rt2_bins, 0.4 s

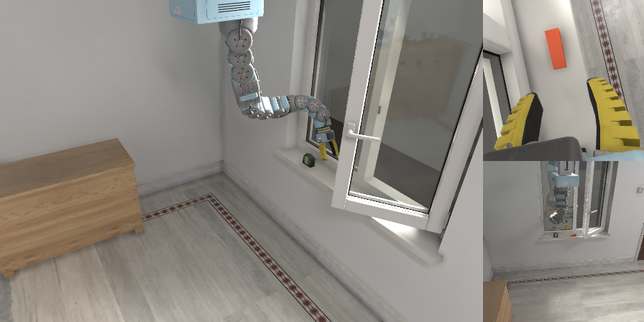R 570 -191 139, -1 -44 -90, -100 8 -2, 58. Base. Camera -834 -1276 1104, 52 69 -50, 80 -60 1

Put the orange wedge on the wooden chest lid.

0 128 92 95 124 133 130 95 128 128 128
